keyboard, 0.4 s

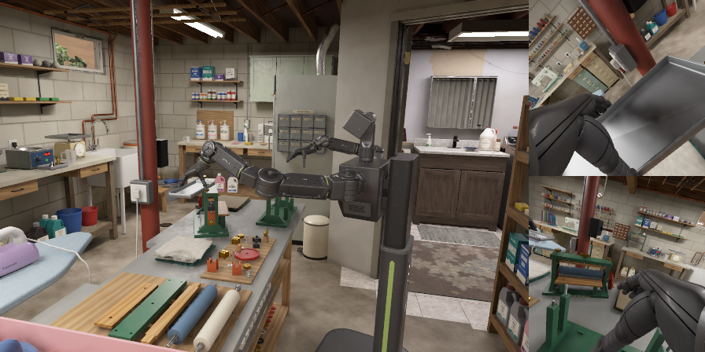R 183 342 2033, -37 84 -39, -92 -26 30, 81, tips 13 -10 103, 18 89 104, 3 90 105, -11 90 102, -24 88 86. L -298 380 1544, 0 100 0, 97 0 -23, 81, tips 13 14 101, 18 -96 100, 3 -94 103, -10 -94 100, -23 -88 85. Base. Camera 667, 0 20 98, 100 -2 0

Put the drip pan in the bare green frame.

B 9 -121 0.3
